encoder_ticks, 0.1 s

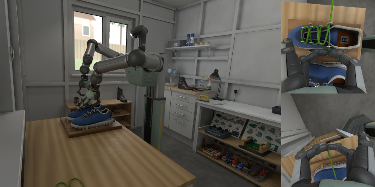R joints 121 25 -131 113 -68 16 3, 476 -210 928, -3 -21 -98, -97 23 -2, 0, tips 0 -8 129, 23 83 143, 0 3 130, -23 89 140. L joints 96 40 -106 112 -53 7 163, 492 59 904, 1 -43 -90, -100 -1 -1, 0, tips 0 8 130, 23 -95 136, 0 -6 131, -23 -96 135. Torso joints 713. Base. Camera 821 1224 1216, -53 -83 -17, -85 53 5
3424,2328,554,3335,1279,2225,2082,0,0,-8,129,23,83,143,0,3,130,-23,89,140,3140,2507,844,3317,1448,2131,3899,0,0,8,130,23,-95,136,0,-6,131,-23,-96,135,713,0,0,2048

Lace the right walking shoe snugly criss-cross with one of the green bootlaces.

3426,2336,550,3337,1278,2222,2076,0,0,6,118,23,83,143,0,-20,112,-23,89,140,3143,2518,844,3316,1444,2139,3889,0,0,-8,118,23,-89,139,0,19,112,-23,-90,140,713,0,0,2048
